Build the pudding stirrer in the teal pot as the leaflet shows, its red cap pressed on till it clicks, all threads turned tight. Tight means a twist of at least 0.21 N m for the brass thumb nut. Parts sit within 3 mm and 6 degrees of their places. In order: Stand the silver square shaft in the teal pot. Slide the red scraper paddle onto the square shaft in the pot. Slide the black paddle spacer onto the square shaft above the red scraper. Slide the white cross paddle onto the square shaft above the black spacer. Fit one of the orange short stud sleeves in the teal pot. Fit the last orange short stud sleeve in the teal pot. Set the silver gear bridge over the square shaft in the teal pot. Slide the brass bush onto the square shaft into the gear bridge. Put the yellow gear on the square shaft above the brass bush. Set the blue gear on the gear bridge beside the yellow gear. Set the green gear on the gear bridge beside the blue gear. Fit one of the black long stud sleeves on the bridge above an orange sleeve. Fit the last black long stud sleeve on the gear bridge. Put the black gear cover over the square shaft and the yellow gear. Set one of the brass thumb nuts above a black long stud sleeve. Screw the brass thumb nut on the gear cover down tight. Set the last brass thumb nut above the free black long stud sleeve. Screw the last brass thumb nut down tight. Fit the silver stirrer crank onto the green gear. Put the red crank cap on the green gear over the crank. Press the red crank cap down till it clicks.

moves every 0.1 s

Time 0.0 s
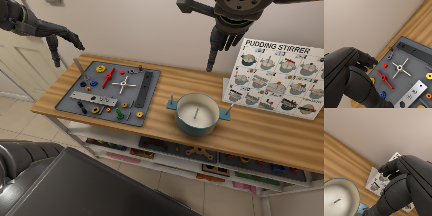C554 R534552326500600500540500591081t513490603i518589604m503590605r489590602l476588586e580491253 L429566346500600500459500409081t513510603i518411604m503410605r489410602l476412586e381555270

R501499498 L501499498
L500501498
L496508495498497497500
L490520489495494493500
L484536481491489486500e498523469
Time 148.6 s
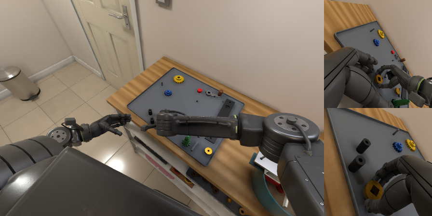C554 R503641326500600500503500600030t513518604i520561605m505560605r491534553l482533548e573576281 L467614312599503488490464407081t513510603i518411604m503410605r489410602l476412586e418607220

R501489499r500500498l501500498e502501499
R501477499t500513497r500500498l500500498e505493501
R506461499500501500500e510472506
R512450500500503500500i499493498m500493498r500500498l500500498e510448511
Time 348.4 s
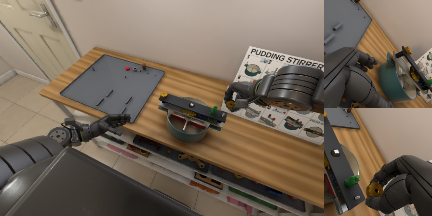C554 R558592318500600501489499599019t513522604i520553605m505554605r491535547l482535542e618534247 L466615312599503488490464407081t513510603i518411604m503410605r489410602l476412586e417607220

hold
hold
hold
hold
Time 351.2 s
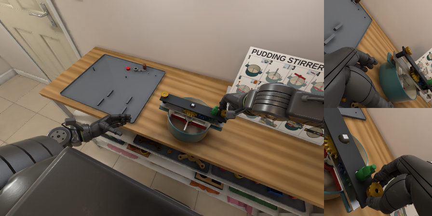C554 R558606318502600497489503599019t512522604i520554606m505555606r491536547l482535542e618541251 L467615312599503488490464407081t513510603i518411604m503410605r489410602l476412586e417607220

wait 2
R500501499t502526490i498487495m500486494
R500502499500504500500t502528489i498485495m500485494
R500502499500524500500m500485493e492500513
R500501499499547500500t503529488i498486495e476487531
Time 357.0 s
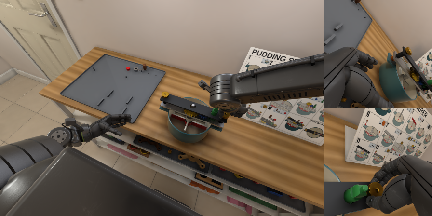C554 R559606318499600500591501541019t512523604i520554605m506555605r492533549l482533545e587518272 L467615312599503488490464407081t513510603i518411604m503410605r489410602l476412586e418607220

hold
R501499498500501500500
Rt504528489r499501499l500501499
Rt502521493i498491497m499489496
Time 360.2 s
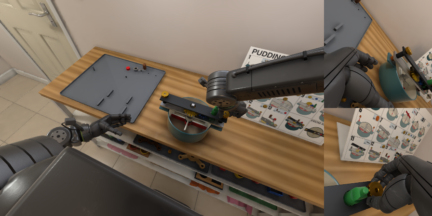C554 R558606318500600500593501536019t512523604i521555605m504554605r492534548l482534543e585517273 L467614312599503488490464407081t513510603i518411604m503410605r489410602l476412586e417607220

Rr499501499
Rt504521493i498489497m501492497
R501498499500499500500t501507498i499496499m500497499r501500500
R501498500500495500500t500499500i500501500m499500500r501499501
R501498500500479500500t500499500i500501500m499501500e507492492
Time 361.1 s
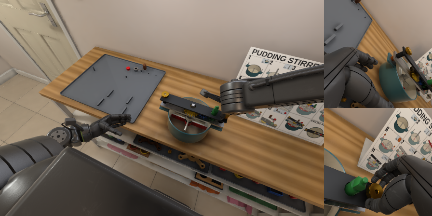C554 R558606318500600499562501578028t512519605i521560605m504559605r493534549l482534543e594515267 L467615312599503488490464407081t513510603i518411604m503410605r489410602l476412586e418607220

R501500498501443501500t501505500i499496500m502496500r499500507l500498507e559534463
R501500499501443501500m501495500e550531462
R501499498501446501500t500507500i500494500m501495500e539526465
R500499499501461501500t500502500i500498500m500499500
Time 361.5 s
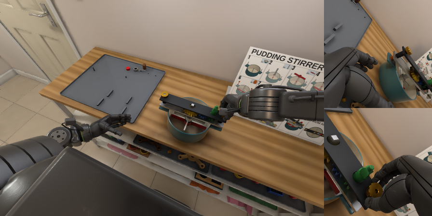C554 R558606318500600498500502600023t513521605i520556606m505557606r492534555l482532550e611526255 L467615312599503488490464407081t513510603i518411604m503410605r489410602l476412586e417607220

R501499500502478501500t500512497i499495499m500495498r500500499l500501499e514513486
R500500500501493500500t501523492i498490497m499490496r500500497l501500498
R501500500500503500500t502531487i498487495m499487494l501500498
R501499500500521500500t501529487r500500498l501500498
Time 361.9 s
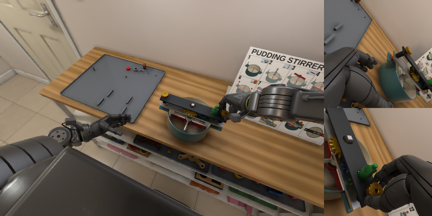C554 R558606318500600500482500598019t515523605i520554605m505555605r492534553l482533548e614529252 L467615312599503488490464407081t513510603i518411604m503410605r489410602l476412586e417607220

R501499500500539500500t500529487i498486495m500486494r500500498l501500498
R501499500500552500500r500500498e480502528
R501499500500557500500t500529488r500500498l500500498e470495535
R501499500500558500500r500500498l500500498e458481538
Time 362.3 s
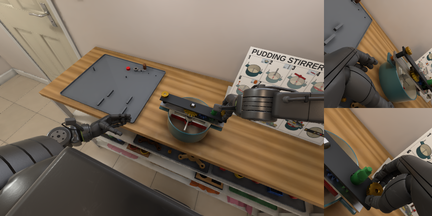C554 R558606318499600499533501594019t514523604i520554605m505555605r492534551l483533546e609530259 L467615312599503488490464407081t513510603i518411604m503410605r489410602l476412586e417607220

R501499499500558499500e447470538
R502499498500558499500t501529488i499488496r500500498l500501498e438464535
R502499498500555498500t501522492i499491497m500490496l500501499e438466528
R501499498500538499500t500508498i499497499m500496499r500501500l500500501e454478518
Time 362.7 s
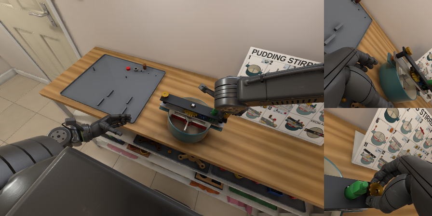C554 R558606318499600499585501552019t513523604i520553605m505555605r492534549l482534544e591519271 L467615312599503488490464407081t513510603i518411604m503410605r489410602l476412586e418607220

R501499498500515499500t500499500i499501500m499500500r500500501
R502499498500486500500t501499500i499501500m500501500
R502499498500463500500t501498500i500501500m500501500
R501499498500449500500t500499500i500502500m500502500
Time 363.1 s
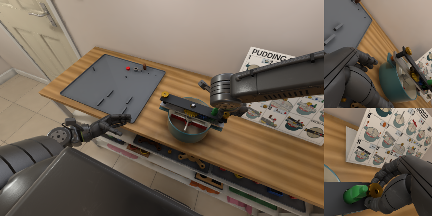C554 R559606318500600499585501553024t514519605i519555605m505557605r492534550l482533545e587516271 L467615311599503488490464407081t513510603i518411604m503410605r489410602l476412586e417607219

R499500498500443500500t499495499i500506500m500505500r500500501e546510472
R499500498500442501500t499494499i500507500m500506500r500500503l500500501e558526466
R500500499501442501500t499505500i500497500m500497500r500500506l500500505e558533463
R501499499501442501500t500506500i500496500e550531462
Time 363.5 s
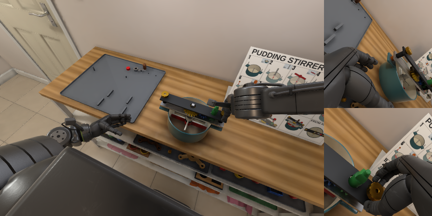C554 R558606318500600498533502594032t513516604i520560605m505561605r492533553l482533547e604521261 L467615312599503488490464407081t513510603i518411604m503410605r489410602l476412586e417607220

R500498499502445501500i500496500e539525465
R500498499502460501500t499500500i500496500m500495500e526520475
R500498499502478501500t500501500i501500500m501500500
Rt501511498i500495499m500495498r500500499l500500499
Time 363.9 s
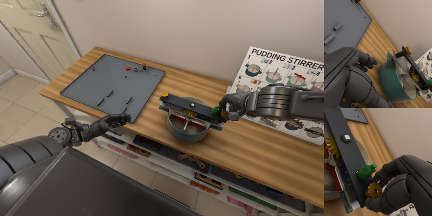C554 R558606318500600499482501598024t513520605i520556605m505556606r492534556l482533550e614528251 L467615312599503488490464407081t513510603i518411604m503410605r489410602l476412586e417607220

R499499499500502500500t502523493i499490497m500491496r500500497l500500498
R499499499500520500500i498490497m500490496l501500498
R500499499500539500500i498490497m500489496r500500497l501500498
R500499500500552500500t503521493i498489497l501500498e481505528
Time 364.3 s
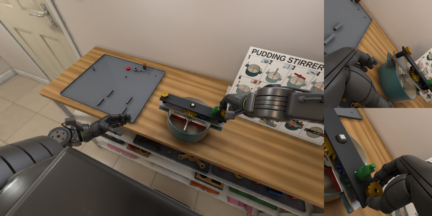C554 R558606318499600499509501600020t512523604i520555605m506555605r492534552l483533547e612530256 L467615312599503488490464407081t513510603i518411604m503410605r489410602l476412586e417607220

R500499500500556499500t503524491i498487496m499487495r500500498l500500498e471497535
R499499499500557499500t504527489i498486495m499486494r500500498l500500498e458482539
R499499499500558499500t504529488r500500498l500500498e446470539
R500499499500558499500m500486494r500500498e437463535
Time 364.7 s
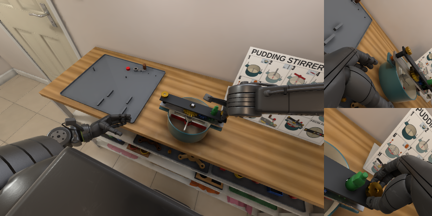C554 R558606318499600499563502578019t512523604i521554605m505555605r492533550l482533545e601526266 L467615312599503488490464407081t513510603i518411604m503410605r489410602l476412586e417607220

R500499499500555498500t503522493i498490497m500489496e437466529
R500499499500538498500t501507498i499496499m500496499r500500501e454477518
R500499499500516499500t500499500i500501500m499500500l500500501
R501499499500487500500t501499500i500501500m500501500
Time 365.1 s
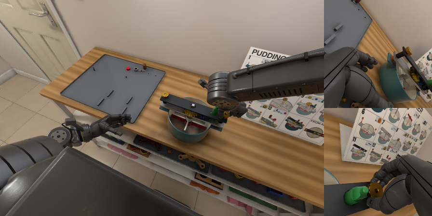C554 R559606318500600499592500539021t511522604i521555605m505556606r492533550l482533545e585517273 L467615312599503488490464407081t513510603i518411604m503410605r489410602l476412586e418607220

R501499499501464500500t501498500i500502500m500501499e516491485
R500500499501449500500t501498500i500502500m500502499
R500500498500444500500t501495500i500505500m500505500r500500501l500500501e546510472
R500499498500443501500t501495500i499506500m500506500r500500502e560528466
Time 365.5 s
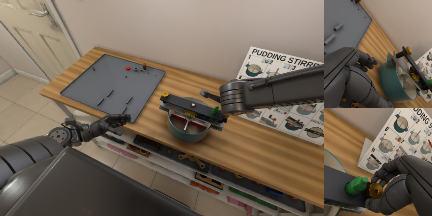C554 R558606319500600499562500578028t512518604i521558605m504559605r492533551l482533546e593515267 L467615312599503488490464407081t513510603i518411604m503410605r489410602l476412586e417607220

R501499498500443501500t501503500i499497500m501497500r499500505l500500504e560534463
R502499499501443501500t500506500i499495500m501495500e550530462
R501499498501446501500e538525466
R500499499502460500500t500505500i500495500m500495500l500500501e526520475
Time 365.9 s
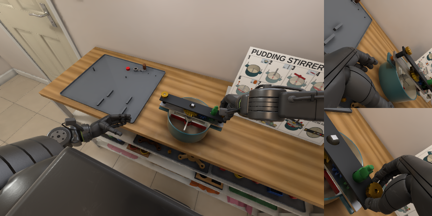C554 R558606318500600498500502600024t513520605i520556605m505557605r491533556l482533550e611526255 L467615312599503488490464407081t513510603i518411604m503410605r489410602l476412586e417607220

R500499500502478500500t500505499i500498499m500498499
Rt501516495i499493498m500493497r500500498l500500499
R500500500500503501500t501522493i498491497m500492496l501500498
R500499500500520501500t501523492i498491497m499492496r500500497
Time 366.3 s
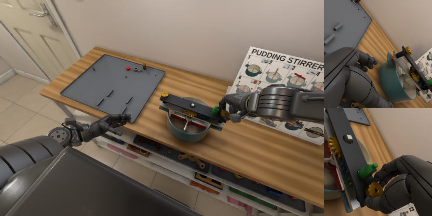C554 R558606318500600500482500598021t514522604i520555605m505555604r491533554l482533549e614529252 L467615312599503488490464407081t513510603i518411604m503410605r489410602l476412586e417607220

R500499500500539500500t501525491i498489497m499490496l501500498
R500499500500552500500t501527490i499488496m499489496r500500498l500500498e479503529
R501499500500557500500t502527489m500488495r500500498l500500498e470495535
R501499499500558500500t502529488i498486495m500486494r500500498l500500498e458481538
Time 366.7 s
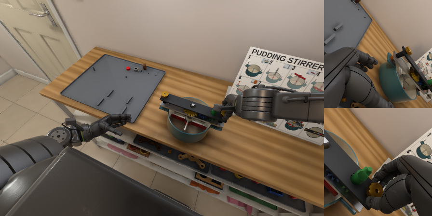C554 R558606318499600499533501594019t513523604i520553605m505555605r491533552l482533546e609530260 L467615312599503488490464407081t513510603i518411604m503410605r489410602l476412586e417607220

R501499499500558499500t503529488r500500498e447470538
R501499499500558498500e438464535
R501499498500554498500r500501498l500501498e437466528
R501499498500539499500
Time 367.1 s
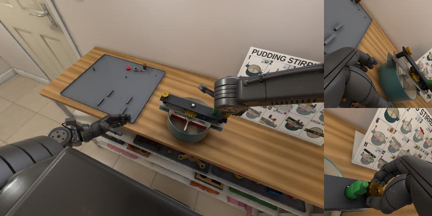C554 R558606318499600499585501552019t512523604i520553605m505555605r492533550l482533545e590519271 L467615312599503488490464407081t513510603i518411604m503410605r489410602l476412586e417607220

Re476489508
hold
Rt505529488r500501499l500501499
hold
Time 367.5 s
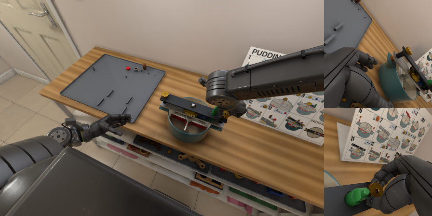C554 R558606318499600500593501536019t512523604i520553605m505555605r492534548l482535543e584516273 L467615311599503488490464407081t513510603i518411604m503410605r489410602l476412586e417607219

R501499498t503522492i498490497m499489496
R501499498500499500500t500508498i499497499m500496499
R501499497500495500500t499500500i500501500m500501500r500499501l500499501
R501499498500479500500t499499500i500501500
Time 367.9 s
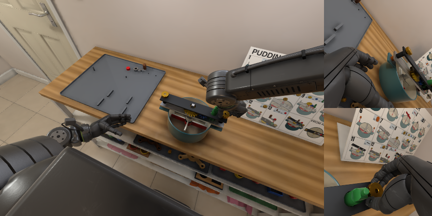C554 R558606318500600499593501537022t512521604i520555605m505556605r492535548l482535543e584516273 L467615311599503488490464407081t513510603i518411604m503410605r489410602l476412586e417607219

R501499498500462500500t500499500i500501500m500502500
R501499498500449500500t500499500i500502500m500502500
R500499498501444501500t500495500i500505500m500506500r500500501l501500501e546510472
R500499498501443501500t500494500i500508500r500500503e558526466
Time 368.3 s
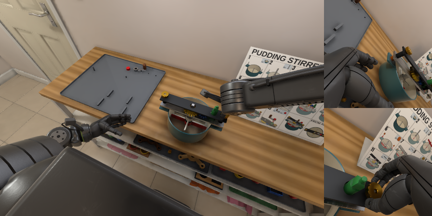C554 R558606318500600499562501578028t512519605i520558605m505559605r492534549l482534544e594516267 L467615312599503488490464407081t513510603i518411604m503410605r489410602l476412586e417607220

R500500499501443501500t500505500i500497500m500497500r500500507l501499506e558533463
R501499499501443500500t500507500i500496500m500495500e550532462
R501499499501445500500i500495500e538525466
R500498499501460501500t500501500i500495500m500495500r500500501e526519475
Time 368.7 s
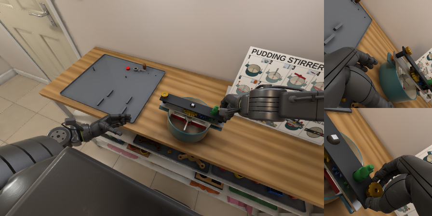C554 R558606318501600499500501600024t512521605i520558605m505557605r492534556l482533549e611525255 L467615312599503488490464407081t513510603i518411604m503410605r489410602l476412586e417607220

R500499500501478501500t500505499i499497500m500498500
R499499499501493501500t501517495i498492498m500493497r500500498l500500499
R500499499501503500500t502527490i498489496m500489495l500500498
R500499499500520500500t502521493i499491497m500492497r500500497
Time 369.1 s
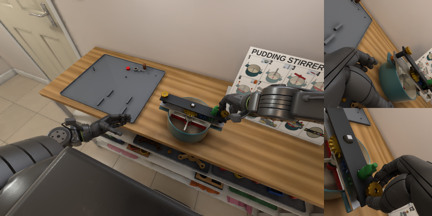C554 R558606318500600500482500598020t513523604i520555605m505556605r492534554l482533549e614529252 L467615312599503488490464407081t513510603i518411604m503410605r489410602l476412586e417607220

R500499500500538500500t502521493i499490497m499490496l501500498
R500499500500552500500m499490496r500500498l501500498e481503528
R500499499500557500500t502522492r500500498e470495535
R500499499500558499500t502525490i498489496m500488495r500500498l500500498e459481538
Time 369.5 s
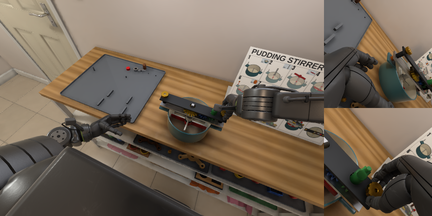C554 R558606318499600499534501594020t513523604i520555605m505556605r492534552l483533546e609530259 L467615312599503488490464407081t513510603i518411604m503410605r489410602l476412586e417607220

R500499499500557499500t503528489i498487496m500487495r500500498e447469538
R501499499500557499500t503529488i498487495m500486494r500500498l500500498e438462534
R501499499500555499500t502522492i498490497m500489496e437465528
R501499499500538499500t501508498i499497499m500496499r500500501l500500501
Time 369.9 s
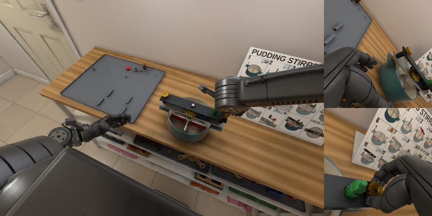C554 R558606318499600499585501552019t512523604i521554605m506556605r492533549l482533544e590519271 L467615312599503488490464407081t513510603i518411604m503410605r489410602l476412586e417607220

R501498499500516499500t500499500i500501500m499500500l500500501
R502499498500486499500t501499500i500501500m499501500e500491495
R502499498500464500500t501498500i500502500m500501500
R500499498500449500500t501499500i500503500m500503500
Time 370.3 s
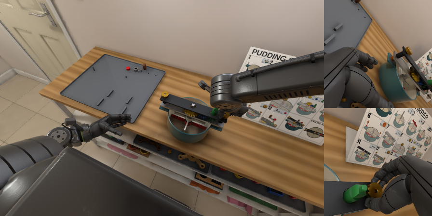C554 R559606318500600499584501554024t513520605i520556605m505557605r492533551l482533545e587515271 L467615312599503488490464407081t513510603i518411604m503410605r489410602l476412586e417607220

R499499498500444501500t500495500i500506500m500506500r500500501l500500501e547510472
R500500498500442501500t499495499r500500502e559527466
R501500499501442501500t499504500i499497500m500496500r500500504l500500505e561536462
R502500499501443500500m500495500e553535461
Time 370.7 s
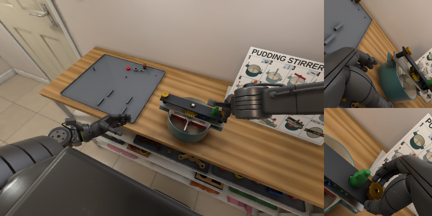C554 R558606318500600498533502594032t513517604i520561605m505561605r492533553l482533547e604521261 L467615312599503488490464407081t513510603i518411604m503410605r489410602l476412586e417607220

R501499498502446500500m500495500l500500503
R500499499502460500500t500501500i500496500m500495500e524517476
Rt500501500i500501500m500497500
Rt501512497i499495499m500496498l500500499
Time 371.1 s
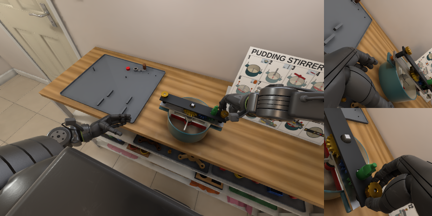C554 R558606318500600500482500598023t512521605i520557605m505555606r492533555l482533550e614528252 L467615312599503488490464407081t513510603i518411604m503410605r489410602l476412586e417607220

R500499499500502501500t502523492i499490497m500492496r500500498l500500498
R500499499500520500500t502523492l501500498
R499499499500538500500t502523491i499490496m500491496r500500497l501500498
R499499499500551500500t503525490i498488496m500490495l501500498e481505528
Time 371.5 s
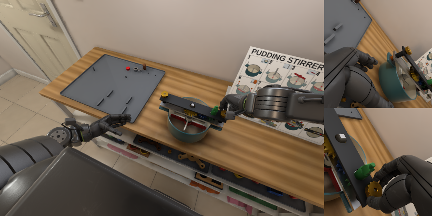C554 R558606318500600499501501600019t512524604i520556605m505555605r492533553l483533548e613530254 L467615312599503488490464407081t513510603i518411604m503410605r489410602l476412586e417607220

R499499500500556500500t504527489i498487496m500488495r500500498l500500498e471497535
R499499500500558500500t505527489r500500498l500500498e458482539
R499499499500558499500r500500498l500500498e446470539
R500499499500558498500t507527489r500500498e437463535
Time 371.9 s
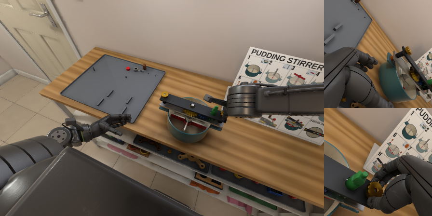C554 R558607318498600499563502578019t510524604i520555605m506555604r492533550l482533545e601526266 L467615312599503488490464407081t513510603i518411604m503410605r489410602l476412586e417607220

R500499499500555498500t505521492i498491497m499491496e436466529
R500498499500539499500t501507498i499497499m500497499r500500501
R501498500501517499500t499499500i500501500m500501500l500500501e477487507
R501499499500487500500t500498500
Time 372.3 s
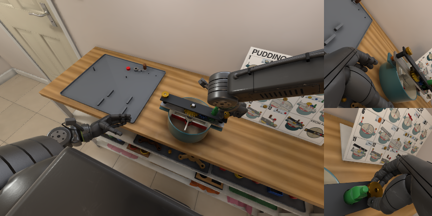C554 R559606318499600499592501539021t509522604i520556605m506556605r492533550l482533545e586517273 L467615312599503488490464407081t513510603i518411604m503410605r489410602l476412586e418607220

R501499499500464500500t501498500i500502500m500501500
R500499498500449500500t501499500i500502500m500502500
R500499498500444500500t501495500i500506500m500506500r500500501l500500501e546509472
R500499498500443501500t502494500m500507500r500500503e558527466
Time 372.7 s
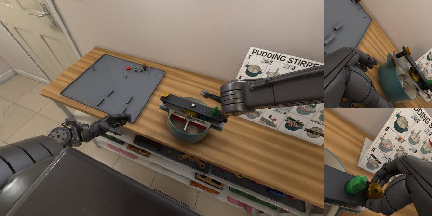C554 R558606318500600499562501579028t510519604i520559605m506559605r492533551l482533546e594516267 L467615312599503488490464407081t513510603i518411604m503410605r489410602l476412586e417607220

R501500499501443501500t502503500i500498500m500497500r499501505l500500504e561538462
R502500499501444501500i500494500m500495500e552534461
R501499499502447501500i500493500m500493500e537524466
R500499499502461500500t500504500m500495500
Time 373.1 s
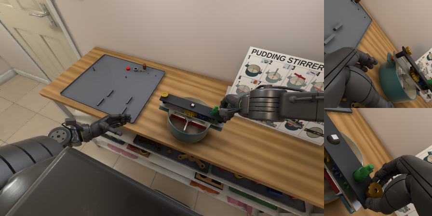C554 R558606318500600499500501600024t512521604i520557605m506557605r491534556l482533550e611526255 L467615312599503488490464407081t513510603i518411604m503410605r489410602l476412586e417607220

R500499499501478500500t501504499i499499499m499498499
R500500499500493500500t501516495i499495498m499494497r500500498l500500499
R500500499500503501500t502526491i498489497m499490495l501500498
R500499499500521501500t502527489i498487496m500488495r500500497
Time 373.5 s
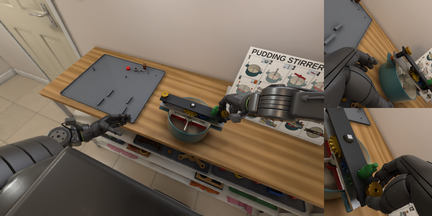C554 R558606318500600500482500598020t514523604i520555604m505556604r491534554l482533549e614527252 L467615312599503488490464407081t513510603i518411604m503410605r489410602l476412586e417607220

R501499500500539500500t501527489i498487496m500487495l501500498
R501499500500552500500t501527489i498487496m500486495r500500498l500500498e481505528
R500499500500556500500r500500498l500500498e469495535
R500500499500557499500r500500498l500500498e457480538
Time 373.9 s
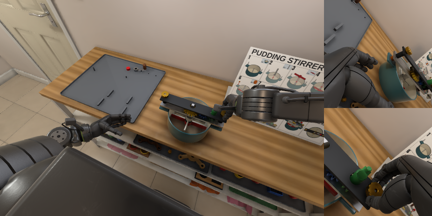C554 R558606318499600499534501594019t513523604i520554605m506555605r491534552l482533546e609529260 L467615312599503488490464407081t513510603i518411604m503410605r489410602l476412586e417607220

R501500499500557499500e445468537
R501499498500558499500r500500498l500501498e436463534
R501499498500555499500e440470527
R501499498500539499500r500501498
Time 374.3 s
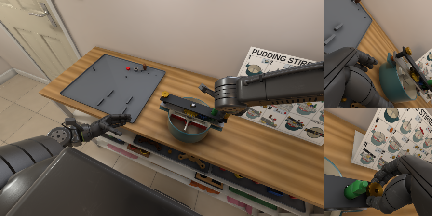C554 R559606318499600499586501552019t512523604i520554605m506556605r492534549l482534544e589518271 L467615312599503488490464407081t513510603i518411604m503410605r489410602l476412586e418607220

hold
hold
Rm499486494r500501499l500501499
hold
